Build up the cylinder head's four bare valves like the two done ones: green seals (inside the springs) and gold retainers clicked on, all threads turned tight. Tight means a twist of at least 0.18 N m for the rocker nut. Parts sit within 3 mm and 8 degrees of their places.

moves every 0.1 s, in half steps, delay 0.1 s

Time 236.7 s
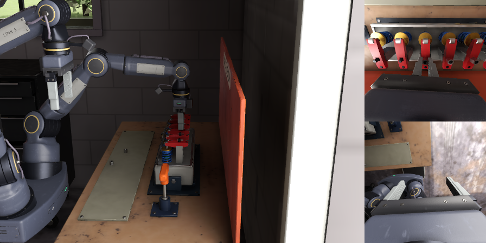C518 R420574529500600500496500400110e349546542 L499636654500600500513500599014e421569649

L496498500500578500500
L496498500500602500500
L496498500500606500500
L498498500500606500500
L498498500500608500500
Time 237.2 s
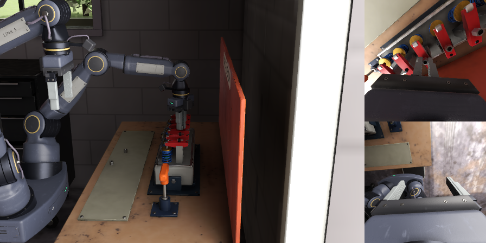C518 R420574529500600500496500400110e349546542 L499636654500600500571500570014e421568653

L498498500500608500500
L498498500500610500500e503506526
L498498500500610500500
L498498500500610500500
L498498500500608500500
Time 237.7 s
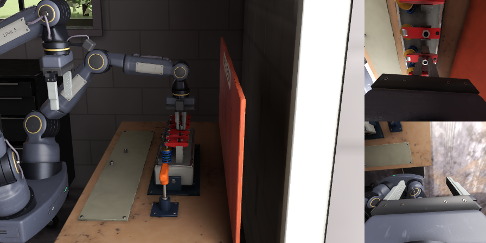C518 R420574529500600500496500400110e349546542 L499636654500600500598500479014e421569659

L498498500500610500500
L498498500500610500500
L498498500500610500500
L498498500500610500500
L498498500500610500500
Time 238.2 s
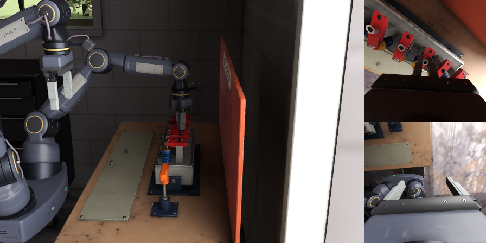C518 R420574529500600500496500400110e349546542 L499636654500600500536500407014e421570664

L498498500500606500500
L498498500500610500500
L498498500500608500500
L498498498500606500500
L498498498500608500500
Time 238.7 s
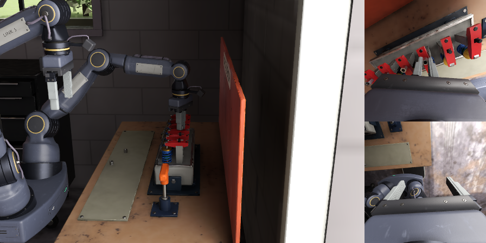C518 R420574529500600500496500400110e349546542 L499636654500600500441500420014e422572668

L498498498500610500500
L498498498500610500500
L498498498500608500500
L498498498500608500500
L498498498500610500500
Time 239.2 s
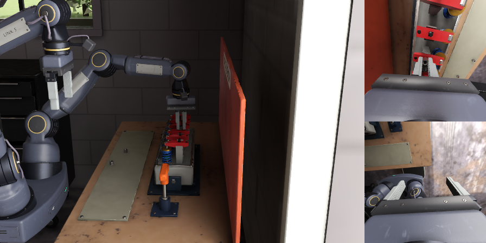C518 R420574529500600500496500400110e349546542 L499636654500600500400500505014e423574672

L498498498500610500500
L498498498500608500500
L498498498500606500500
L498498498500608500500e506516517
L498498498500602500500
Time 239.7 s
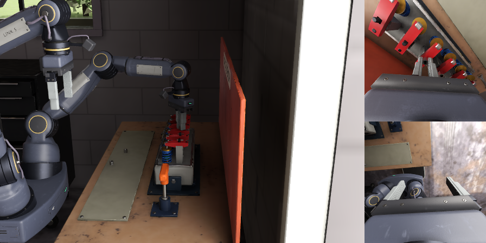C518 R420574529500600500496500400110e349546542 L499636654500600500450500587014e423576675

L496498498500590500510
L496498498500558500508
L496498498500526500500
L498498500500508500500
hold
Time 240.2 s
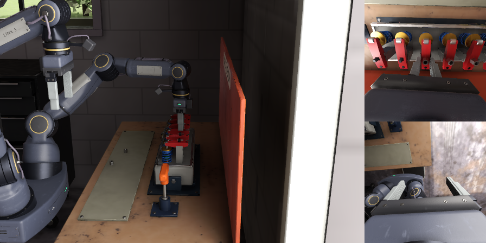C518 R420574529500600500496500400110e349546542 L499636654500600500512500599024e424578678

L498500500
hold
hold
hold
L498498500500462500500
L498498500500422500500
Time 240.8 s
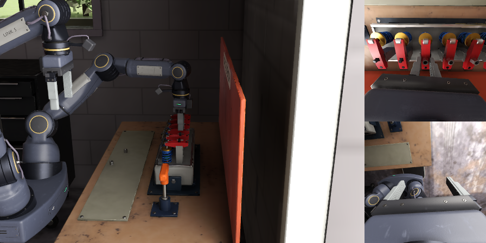C518 R420574529500600500496500400110e349546542 L499636654500600500513500599022e424579678

L498498500500400498500
L498498500500392500500
L496496500500390500500
L498498500500388500500
L498498500500388500500
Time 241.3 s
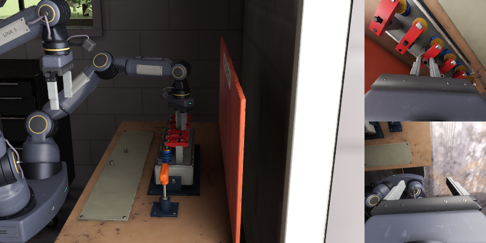C518 R420574529500600500496500400110e349546542 L499636654500600500433500574022e423576675

L498498500500388500500
L498498500500386500500
L496498498500390500500
L498498498500388500500
L498498500500386500500
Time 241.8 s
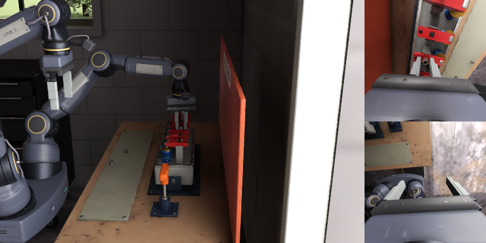C518 R420574529500600500496500400110e349546542 L499636654500600500402500481022e422573671

L498498500500390500500
L496498500500390500500
L496498500500388500500
L498498500500388500500
L498498500500390500500e501500488
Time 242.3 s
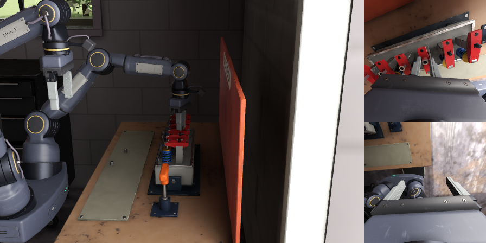C518 R420574529500600500496500400110e349546542 L499636654500600500467500406022e421571666

L498500500500386500500
L498500500500386500500
L498498498500388500500
L498498500500390500500
L498498500500386500500
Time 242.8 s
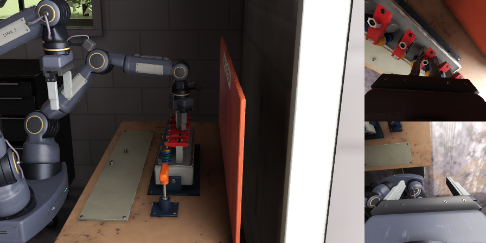C518 R420574529500600500496500400110e349547541 L499636654500600500563500422022e421570662

L498498500500388500500
L496498500500390500500
L496498500500396498500
L498500500500410498478
L498500500500444500500
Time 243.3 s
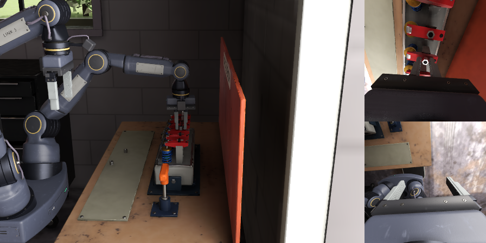C518 R420574529500600500496500400110e349547541 L499636654500600500599500512022e421569657

L498500500500474500500
L498498500
hold
hold
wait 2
L498498500500538500500
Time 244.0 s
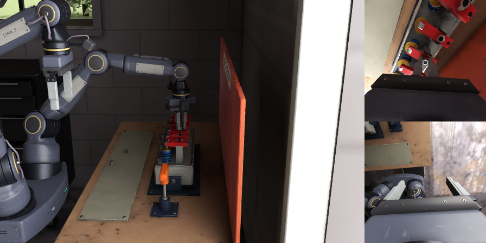C518 R420574529500600500496500400110e349547542 L499636654500600500592500538014e421569655

L498498500500578500500
L498498500500602500500
L498498500500608500500
L498498500500612500500
L498498500500610500500
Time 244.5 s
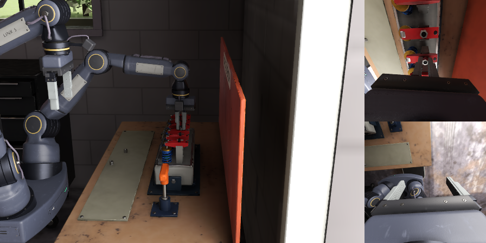C518 R420574529500600500496500400110e349547541 L499637654500600500596500472014e421570659

L498498500500610500500
L498498500500612500500
L498498500500614500500
L498498500500610500500
L498498500500610500500
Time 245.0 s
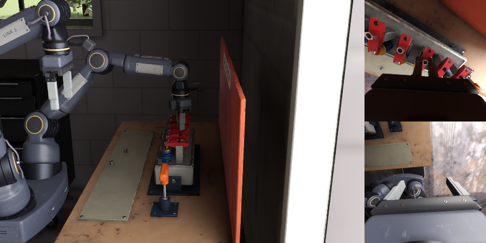C518 R420574529500600500496500400110e349547541 L499637654500600500525500403014e421571664

L498498500500612500500
L498498500500612500500
L498498500500612500500
L498498498500614500500
L498498498500614500500
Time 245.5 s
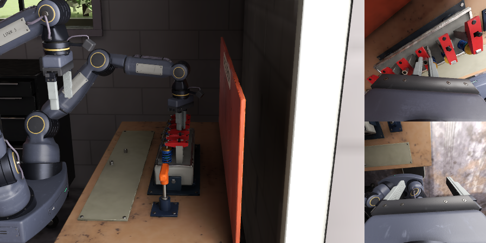C518 R420574529500600500496500400110e349547541 L499637654500600500431500427014e422572668

L498498500500478500500
hold
hold
hold
hold
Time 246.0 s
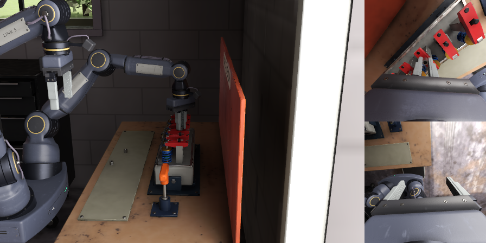C518 R420574529500600500496500400110e349547541 L499637654500600500424500435014e422573668

L498498500500512500500
L498498500500522500500
L498498500500520498500
hold
hold
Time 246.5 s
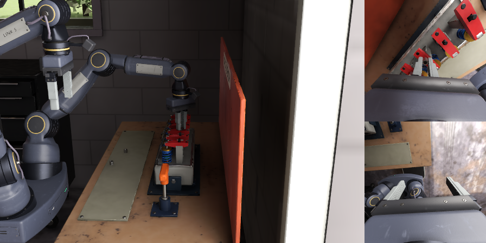C518 R420574529500600500496500400110e349547541 L499637654500600500418500442014e422573669

L498498500500504500510
L498498500500504500509
hold
hold
L496498500
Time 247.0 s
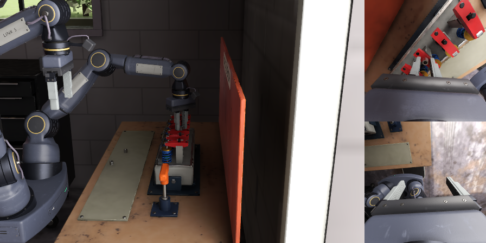C518 R420574529500600500496500400110e349547541 L499637654500600500417500444024e422573669

L496486500
L498472500
L498450500
L490440503500498500500
L462456524500486500500
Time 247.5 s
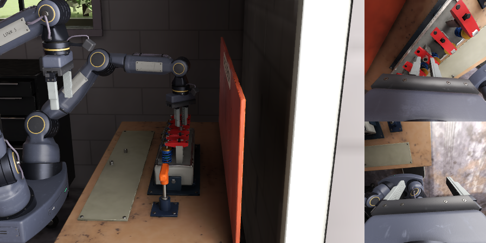C518 R420574529500600500496500400110e349547541 L499631654500600500417500444023e422572668

L431484550500472500503
L414514564500456500500
L412534562500444500500
L418546557500440500500
L418550559500438500500
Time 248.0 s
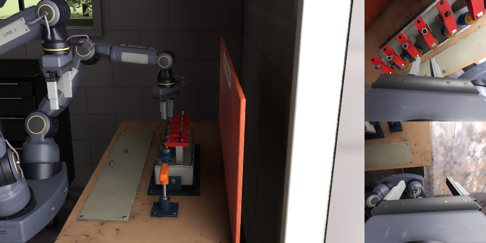C518 R419574529500600500496500400110e349547541 L483629666500600500437500422026e405561675

L418552557500438500500
L420554557500440500500
L421558555500438500500
L421560555500438500500
L423562555500440500500
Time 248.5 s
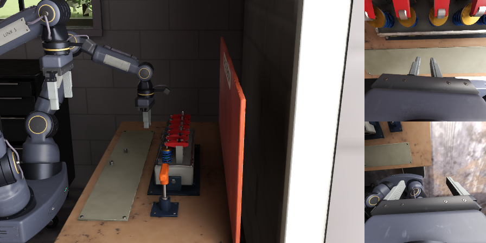C518 R420574529500600500496500400110e349547541 L462644681501600500489500401026e389555680

L425564554498440502500
L429566550498440502500
L431568548500438500500
L442560539502438500500
L459548527500440500500
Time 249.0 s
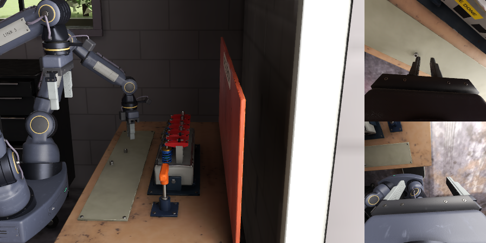C518 R420574529500600500496500400110e349547541 L443662695500600500544500410026e383554682

L475534515500448500500
L487524509500460500500
L494512503500474500500
L496506500500484500500
hold
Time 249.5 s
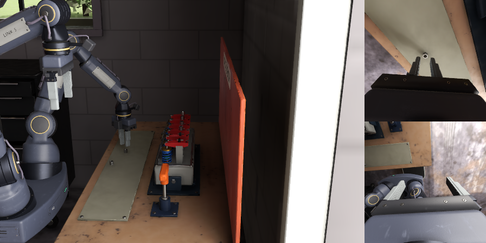C518 R420574529500600500496500400110e349547541 L437671699500600500578500437026e385555683

L498500500500498500500
hold
hold
L500510500
L502522500502502500500
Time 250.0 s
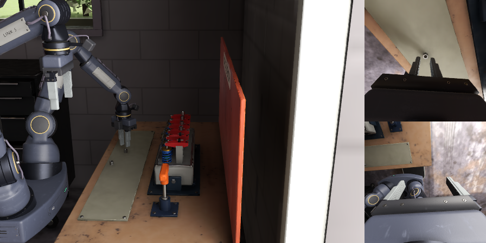C518 R420574529500600500496500400110e349547541 L437671699500600500580500439026e386555683

L500530500
L500528500
L498522500
L498510500
L498504500
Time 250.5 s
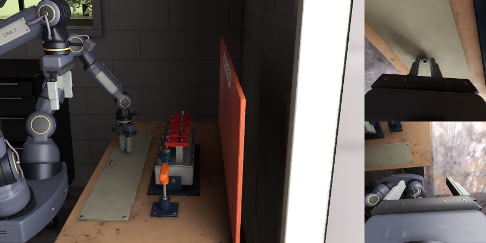C518 R420574529500600500496500400110e349547541 L437678700500600500579500439026e391558684

hold
hold
L498498498500500500474
hold
hold
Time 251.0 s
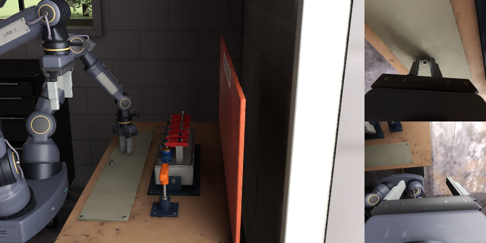C518 R420574529500600500496500400110e349547541 L437679700500600500579500439023e392558684

hold
hold
hold
L498486500
L500470498
L503452494
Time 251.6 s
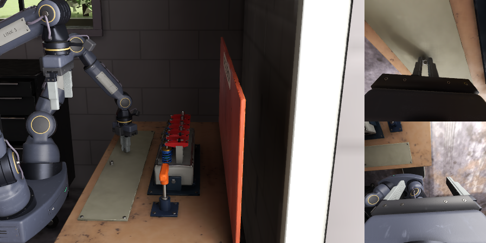C518 R420574529500600500496500400110e349547541 L437677700500600500579500439014e391558684

L510436485500496500500
L525424471500486500500
L540418457500474500500
L550418446500460500500
L554426442500450500500
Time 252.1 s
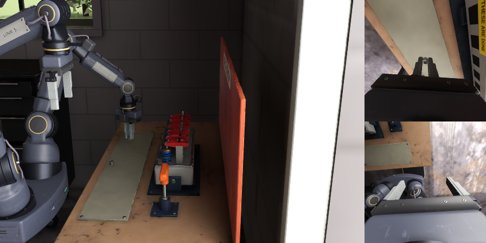C518 R420574529500600500496500400110e349547541 L444659693500600501587500450014e383554681

L558434437500448500500
L559442435498448498500
L563448433498448498500
L567448430500446500500
L567454430500446500500
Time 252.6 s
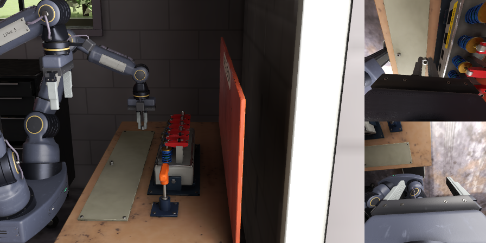C518 R420574529500600500496500400110e349547541 L461642676500600500600500496014e387553675

L567456430500448498500
L567460428500448498500
L568462426500446500500
L570468426500446500500
L570472426500446498500e563532451
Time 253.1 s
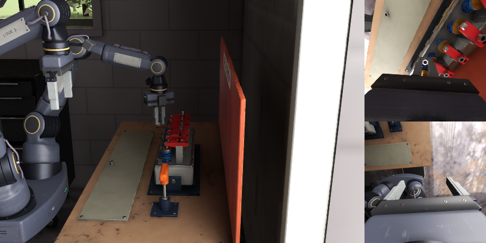C518 R420574529500600500496500400110e349547541 L480632657499600500590500544014e402556664

L567478430500448498500e561536453
L560486439500448498500
L549496448500446498500
L536504460500448500500
L522508478500452500500
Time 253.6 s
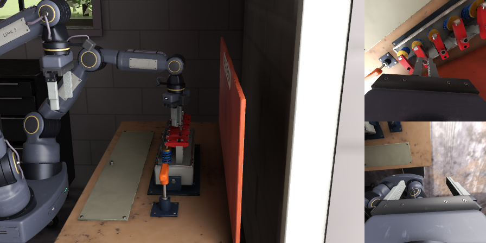C518 R420574529500600500496500400110e349547541 L496628640500600500559500581014e417565651

L509510491500462498500
L502508498500474498500
L498504500500484500500
L498500500500492500500
hold
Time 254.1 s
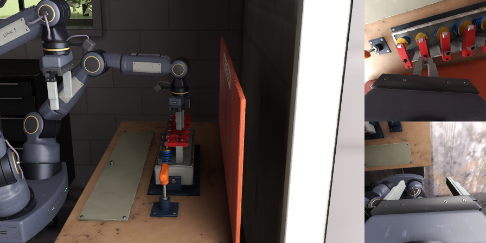C518 R420574529500600500496500400110e349547542 L498630638500600500535500594014e420568647

hold
hold
L496502502
L496506502
L498508502
L498508502
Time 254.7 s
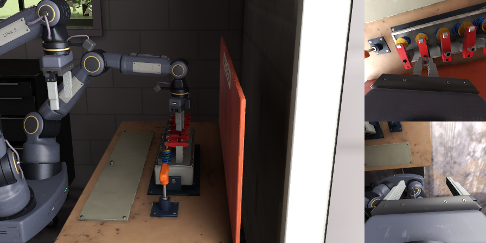C518 R420574529500600500496500400110e349547541 L498631638500600500535500594014e420568647

L498508500
L498504500498502500500
L498504500500516500500
L498504500500534500500
L498504500500560500500
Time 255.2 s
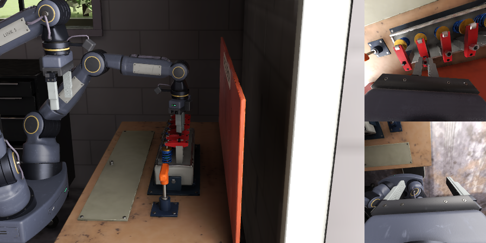C518 R420574529500600500496500400110e349547541 L498633638500600500542500591014e420569648

L498504502500582500500
L496506502500592500500
L496506500500588500500
L498502500500556500500
L498500502500522500500
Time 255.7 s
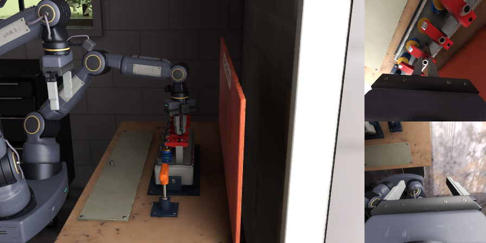C518 R420574529500600500496500400110e349547541 L498635638500600500591500541014e421569651

hold
hold
L498498500500538500500
L498498500500576500500
L498500500500598500500
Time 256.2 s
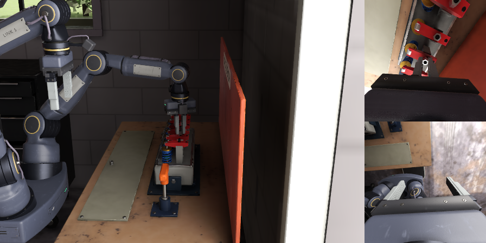C518 R420574529500600500496500400110e349547541 L498635638500600500598500518014e421569652

L498500500500602500500
L498500500500606500500
L498500500500602500500
L498500500500604500500
L498500500500604500500
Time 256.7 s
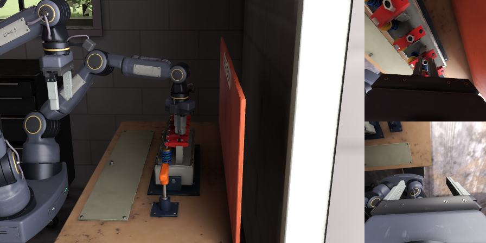C518 R420574529500600500496500400110e349547541 L498635638500600500573500432014e422570656

L498500500500606500500
L498500500500604500500
L496500500500606500500
L496500500500604500500e508512521
L496500500500606500500
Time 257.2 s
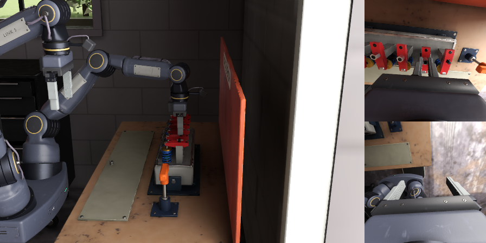C518 R420574529500600500496500400110e349547541 L498635638500600500486500401014e423572660

L496500500500604500500
L496500500500606500500
L498500500500606500500
L498500500500606500500
L498500500500606500500
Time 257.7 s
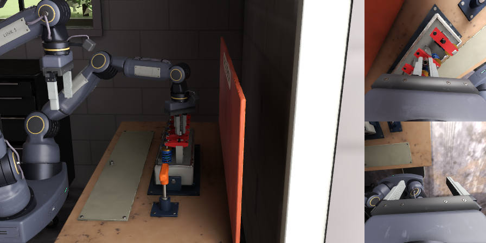C518 R420574529500600500496500400110e349547541 L498635638500600500411500455014e424574665

L498500500500604500500
L498500500500604500500
L498500500500604500500
L498500500500606500500
L498500500500606500500
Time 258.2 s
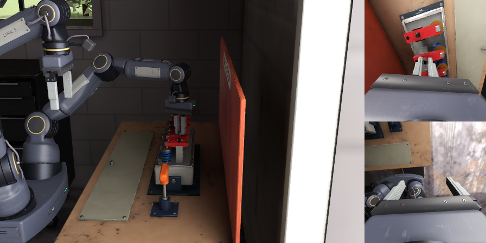C518 R420574529500600500496500400110e349547541 L498635638500600500412500548014e426577668

L498500500500606500500
L498500500500606500500
L498500500500604500500e508514515
L498500500500598500500
L498500500500588500510
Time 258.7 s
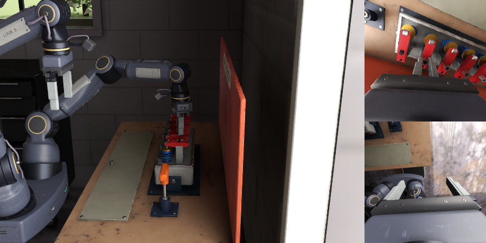C518 R420574529500600500496500400110e349547541 L498635638500600500489500599014e427579671

L498500500500558498508
L498500500500528500500
hold
L498498500500502500500
hold
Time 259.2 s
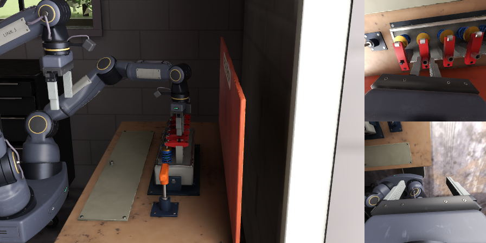C518 R420574529500600500496500400110e349546542 L498636638500600500525500597022e428581672

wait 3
L498498500500462500500
L496498500500422500500
L496498498500400498500
L498498498500396498500
L498496500500392500500
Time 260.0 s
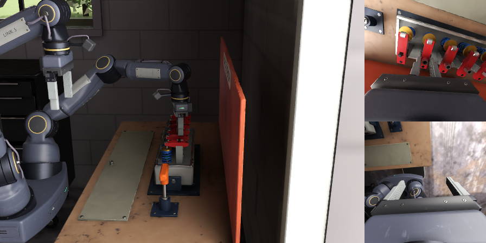C518 R420574529500600500496500400110e349546542 L498636638500600500479500598022e427579671

L498496500500392500500
L498498500500392500500e499496490
L498500500500392500500
L498500500500392500500
L498498498500390500500
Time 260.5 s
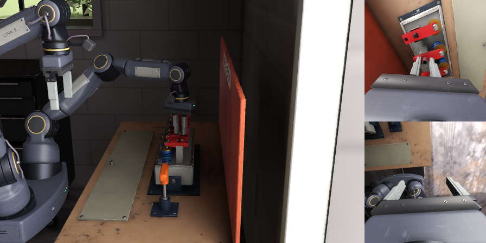C518 R420574529500600500496500400110e349547542 L498636638500600500407500536022e426577668

L496498500500392500500
L498498502500392500500
L498498502500392500500
L498498500500392500500
L496498498500394500500
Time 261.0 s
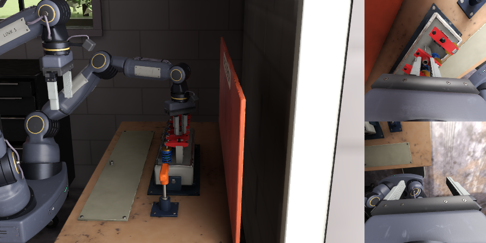C518 R420574529500600500496500400110e349547542 L498636638500600500419500441022e424574664

L496498500500390500500
L498498500500390500500
L498498500500392498500
L498500500500394498500e499496490
L498498500500390500500
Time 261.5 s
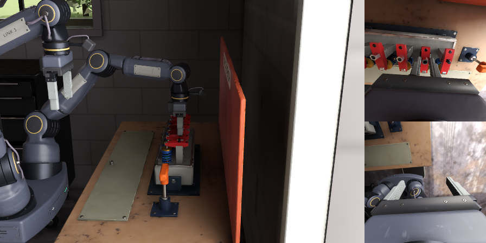C518 R420574529500600500496500400110e349547542 L498635638500600500504500400022e423571660

L498498502500390500500
L498498500500392500500
L496498500500392500500
L498500500500392500500
L498500500500392498500
